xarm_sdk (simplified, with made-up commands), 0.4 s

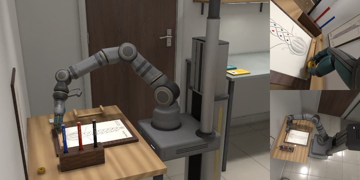R 555 -48 51, 11 -4 -99, 35 93 0, 19, tips 13 23 104, 18 56 105, 4 54 106. Base. Camera 639 1172 613, -32 -89 -32, -94 34 -1
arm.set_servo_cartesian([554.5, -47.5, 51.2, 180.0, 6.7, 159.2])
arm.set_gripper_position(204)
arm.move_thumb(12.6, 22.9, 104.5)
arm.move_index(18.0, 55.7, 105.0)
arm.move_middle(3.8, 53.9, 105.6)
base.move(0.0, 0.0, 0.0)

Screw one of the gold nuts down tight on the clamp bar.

arm.set_servo_cartesian([555.1, -48.0, 48.4, 180.1, 6.6, 131.1])
arm.set_gripper_position(49)
arm.move_thumb(13.5, 33.4, 101.9)
arm.move_index(17.5, 48.4, 103.1)
arm.move_middle(4.0, 49.6, 104.1)
